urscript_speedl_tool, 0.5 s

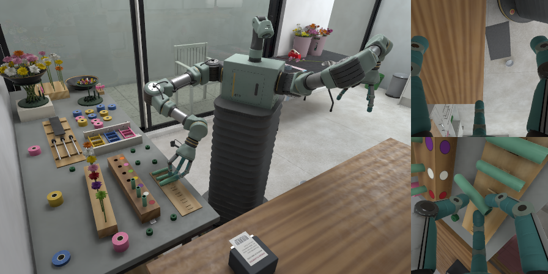R -103 783 974, -41 82 -41, 80 54 27, 22, tips 0 -25 147, 18 7 147, -12 5 146. L 701 454 1121, 0 100 0, -90 0 44, 142, tips 0 82 147, 71 -41 147, -71 -41 147. Base. Camera 858, 2 51 86, 100 -4 0

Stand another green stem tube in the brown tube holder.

speedl(in_tool([0.028, -0.230, -0.004, -0.67, -0.31, 1.66]), a=5) # right
rq_move(243) # right
set_thumb([0.000, 0.000, 0.000]) # right
set_index([0.000, 0.000, 0.000]) # right
set_middle([0.000, 0.000, 0.000]) # right
speedl(in_tool([0.000, 0.002, -0.001, 0.00, 0.00, 0.00]), a=5) # left
rq_move(0) # left
set_thumb([0.000, 0.000, 0.000]) # left
set_index([0.000, 0.000, 0.000]) # left
set_middle([0.000, 0.000, 0.000]) # left
set_base([0.000, 0.000, 0.000])
